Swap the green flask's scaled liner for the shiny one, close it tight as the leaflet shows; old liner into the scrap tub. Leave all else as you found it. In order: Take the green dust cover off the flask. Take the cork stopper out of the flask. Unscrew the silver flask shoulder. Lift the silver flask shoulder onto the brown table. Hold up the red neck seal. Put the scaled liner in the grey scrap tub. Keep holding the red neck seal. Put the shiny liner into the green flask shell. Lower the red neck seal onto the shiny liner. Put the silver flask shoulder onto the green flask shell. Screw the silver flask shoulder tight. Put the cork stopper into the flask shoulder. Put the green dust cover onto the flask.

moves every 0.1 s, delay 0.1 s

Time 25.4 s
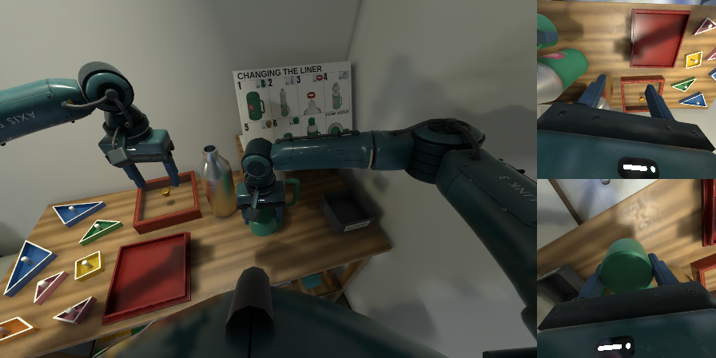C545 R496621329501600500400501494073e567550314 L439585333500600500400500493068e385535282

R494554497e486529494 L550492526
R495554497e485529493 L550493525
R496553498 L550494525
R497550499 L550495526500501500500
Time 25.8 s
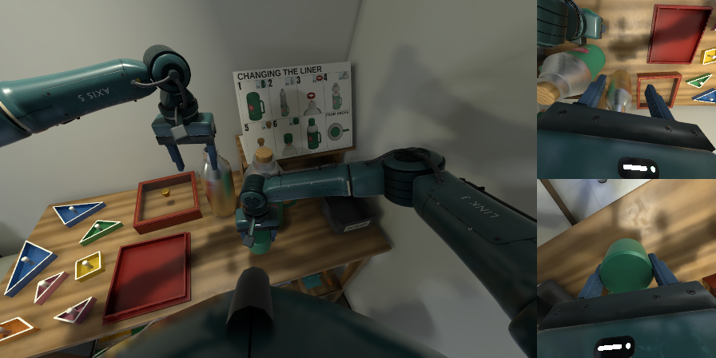C545 R493644328501600500400501494073e561562312 L460582344500600500400500493068e402533297

R499540500 L550495526
R500529500 L550496526
R500518500 L550497525501500499500
R500510500 L548499524
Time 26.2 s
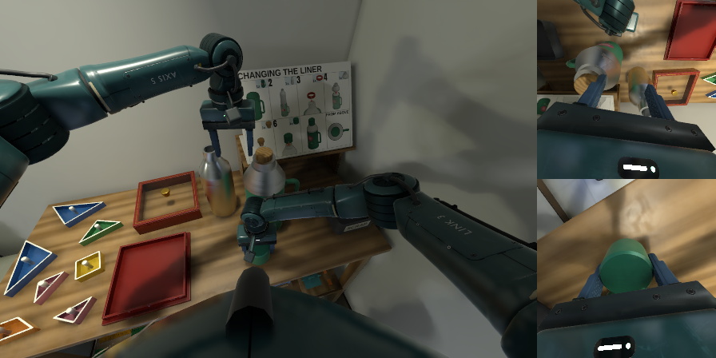C545 R492661327500600500400500494073e556572308 L480580355499600499400499494068e425531306

R500505500 L538503520
R500501500 L526505514
L512504507
L503502503
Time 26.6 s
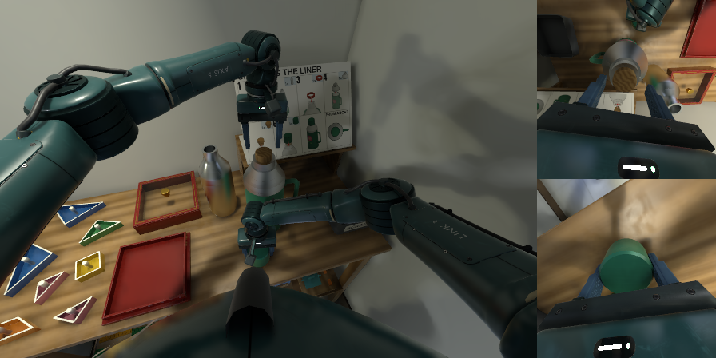C545 R492664327500600500400500494073e555574307 L497581363500600500400500494068e447532309

hold
L499500501500500500500
hold
hold
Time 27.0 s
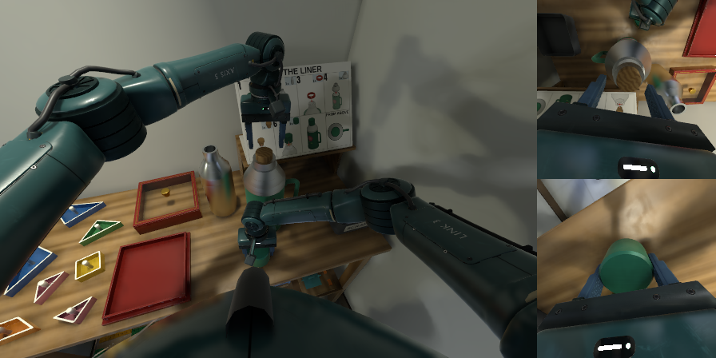C545 R492664327500600500400500494073e555574307 L497581364500600500400500494068e447532309

R500500500500500500517 L498509502
L495517503
L495522503
L498520501
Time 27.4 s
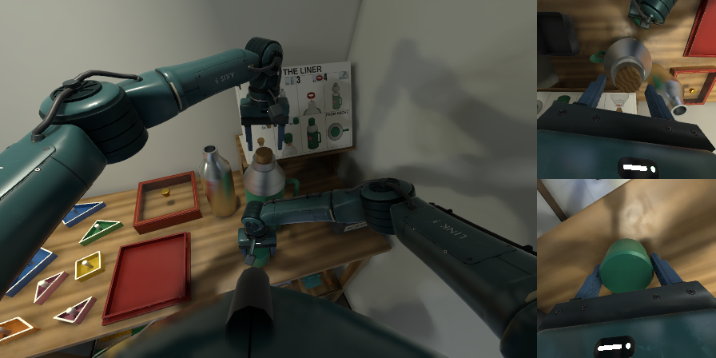C545 R492664327500600500400500494084e555574307 L496585364500600500400500494068e447534309

L500513500
hold
L500500500
hold
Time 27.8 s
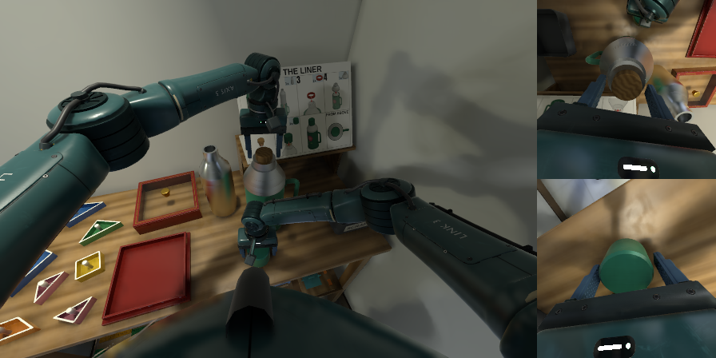C545 R492664327500600500400500494090e555574307 L496590365500600500400500494068e446536309

L500499500500500500467
hold
L500500500
hold
hold
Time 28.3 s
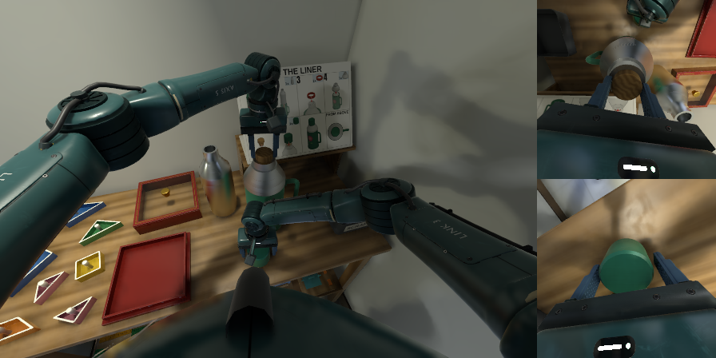C545 R492664327500600500400500494090e555574307 L496590365500600500400500494048e446536309

hold
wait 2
R500493500 L500485500
R500484500e504489505 L498471500
R500474500e507483508 L491466502
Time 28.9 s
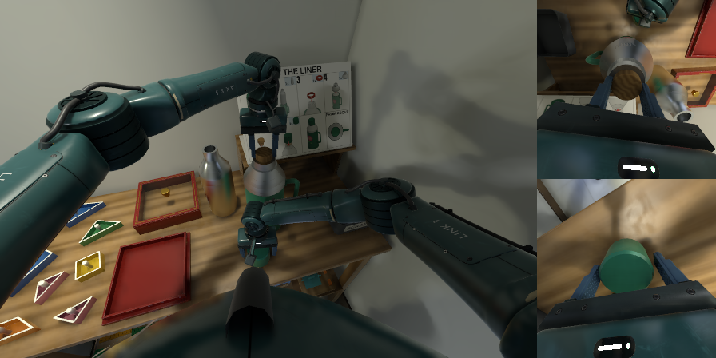C545 R492662327500600500400500494090e556572308 L496586365500600500400500494047e446533309

R501467500e509480509 L480473504
R502457501e514476509 L464489505
R504450503e516472509 L453506501
R508448504e518471508 L452525494
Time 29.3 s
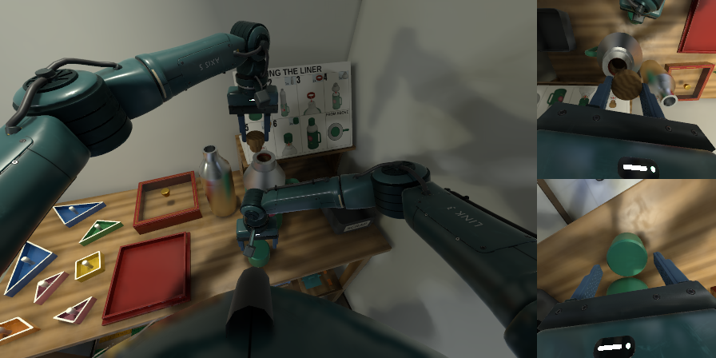C545 R493647328500600500400500494090e561562312 L485578366500600500400500494047e435531308

R511448506e519471506 L457535487
R514448508e520471504 L466542482
R516449510e518471503 L473546479
R516450512 L479549477
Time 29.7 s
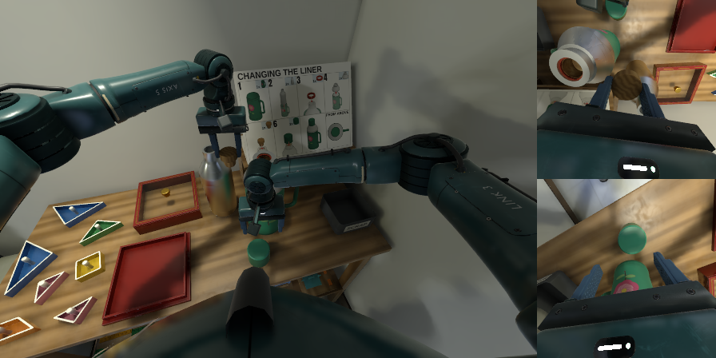C545 R497628330500600501400500494090e567553314 L470591361500600500400500494047e420537306

R516450515 L483550476
R515451517499501500500 L487551476
R514451519499504500500 L491553477
R511452522500520499500 L494554479
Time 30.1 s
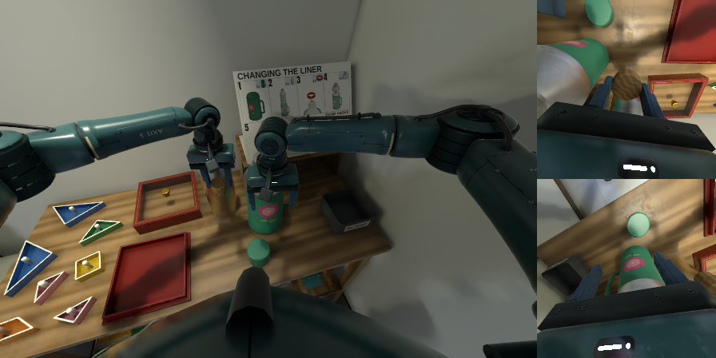C545 R504607336500600500400500494090e575542314 L463612352500600500400500494047e409547301

R509453525500538499500e498474500 L496555480
R503455528500549499500e490474501 L497556483
R498457532501551500500e483477502 L498556485
R490466536501550500500e473482503 L499556489
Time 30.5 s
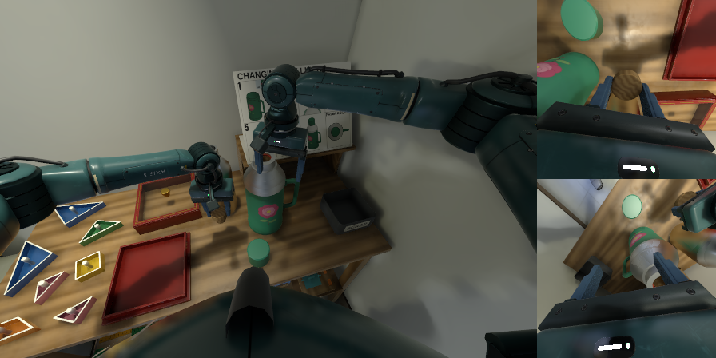C545 R507585347500600500412500547090e572530314 L461637342500600500400500494047e407560297

R483477537501548500500 L500555492
R479498531501544499500 L500545496
R480516524501539499500 L500534499501499499500
R487526514501532500500 L501521500
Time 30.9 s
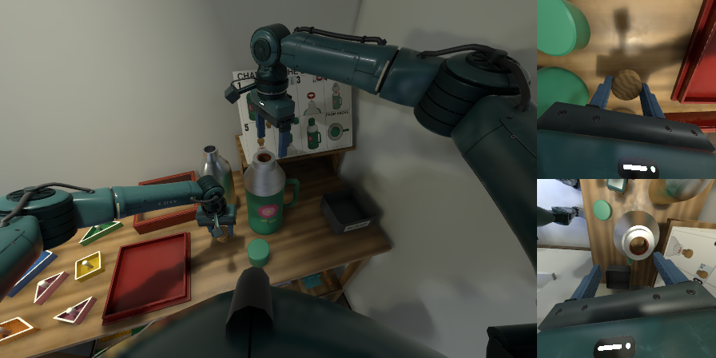C545 R501577360500600500453500588090e561527315 L460657339499600499400499495047e410568295

R494524507501525500500 L500512500
R498516502501514500500 L500505500
hold
hold
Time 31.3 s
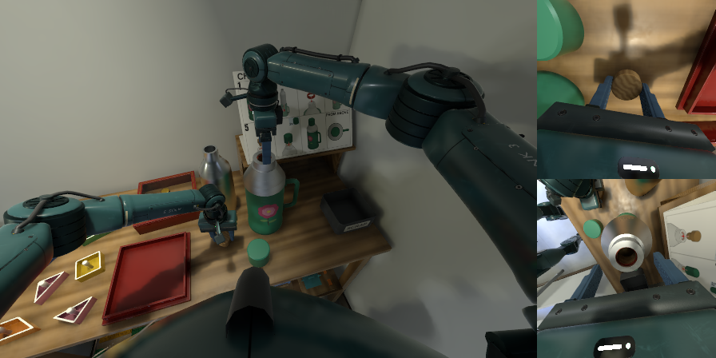C545 R498586364500600500488500599090e555532316 L460662339500600500400500494047e412571295

hold
L500500500
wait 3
R501509501500500500494 L500500500500500500517
R501518501
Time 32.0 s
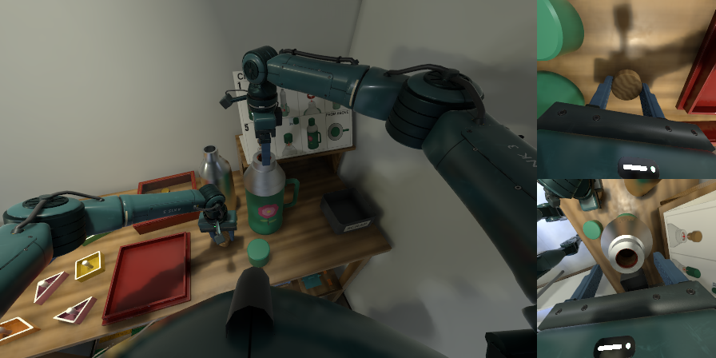C545 R498586364500600500488500599090e555532316 L460662339500600500400500494047e412571295

R501523501
R501521500
R500513500
hold
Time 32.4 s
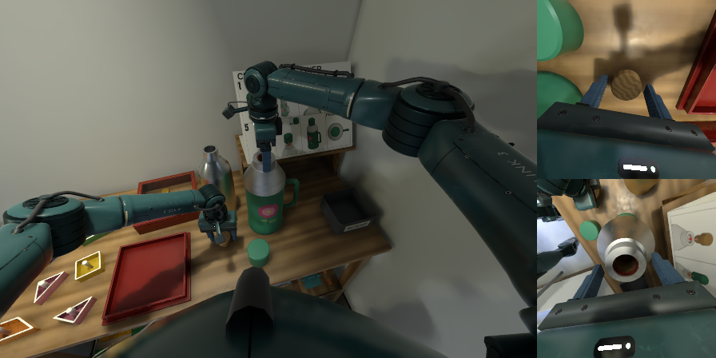C545 R498595364500600500488500599084e555537316 L460662339500600500400500494064e412571295

hold
hold
R500500500500500500466
hold
hold
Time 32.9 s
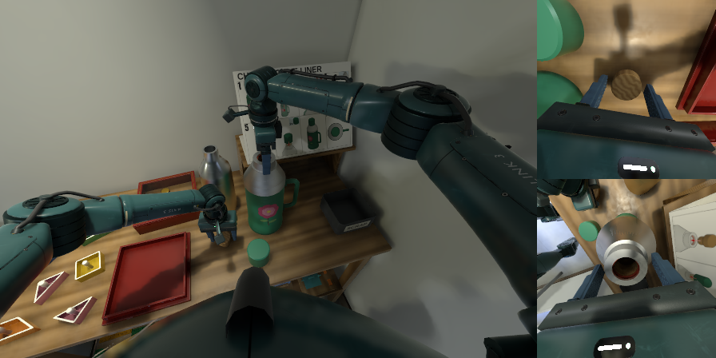C545 R498595364500600500488500599079e555537316 L460662339500600500400500494064e412571295

hold
hold
hold
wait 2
R500501500500496500500
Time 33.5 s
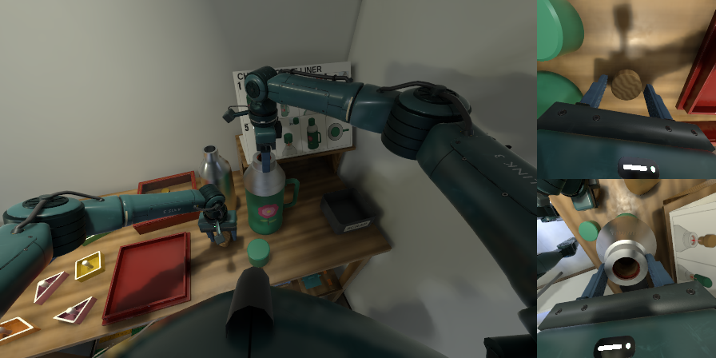C545 R498595364500600500488500599064e555537316 L460662339500600500400500494064e412571295

R500504500500488500500
R500507500500479500500
R500509500499471500500
R500510500499463500500 L500501501
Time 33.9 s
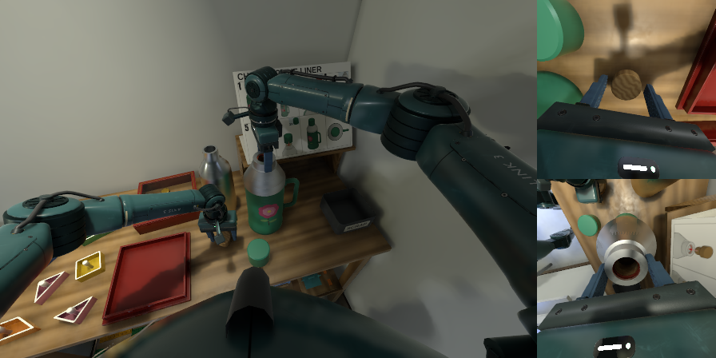C545 R498596364500600500469500595064e555538316 L460662340500600500400500494064e412571295

R500510500499456500500
R500510500499452500500
R500510499499450500500
R500510499499451500500
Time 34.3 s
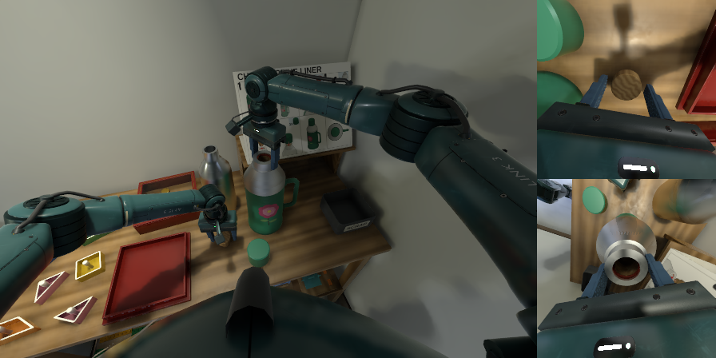C545 R498595365500600501420499560064e555539316 L460662340500600500400500494064e412571295

R500510499499451500500
R501509499498451499500
R501509499498451499500
R501510499499451499500
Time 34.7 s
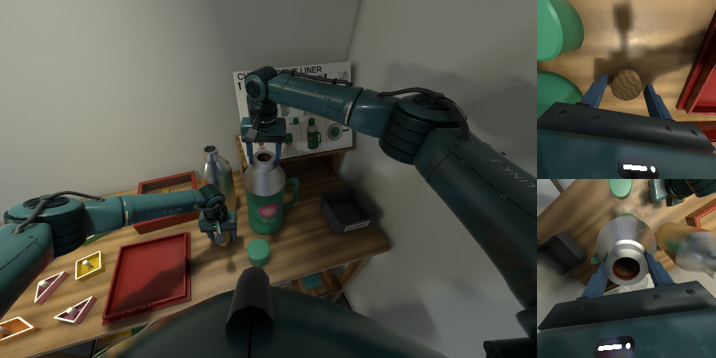C545 R498595364499600501400499494064e555540316 L460662340500600500400500494064e412571295

R501510499499451499500
R501510499499451499500
R502510499499451499500
R502510499499451499500
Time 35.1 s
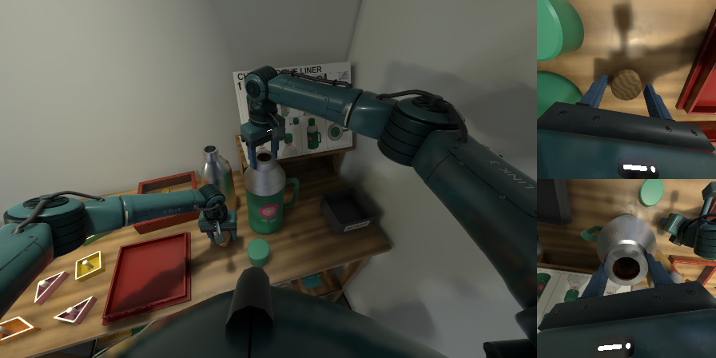C545 R497595364499600501427500432064e555541316 L460662340500600500400500494064e412571295

R502510499499451499500
R502510500499451499500
R502510500499451499500
R502510500499452499500
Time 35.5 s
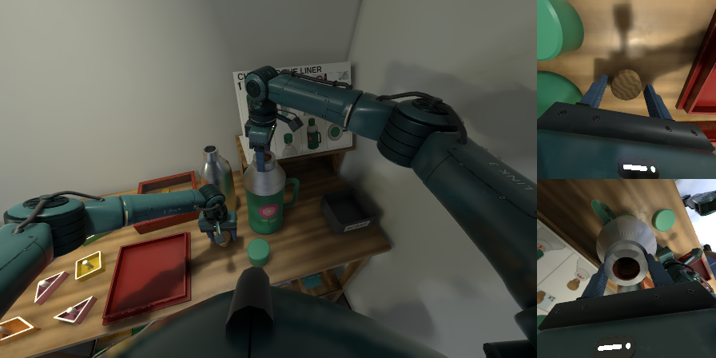C545 R497595364499600501487500401064e555542316 L460662340500600500400500494064e412571295

R502510500499452499500
R502510500499451499500
R502510500499451499500
R502509501499451499500
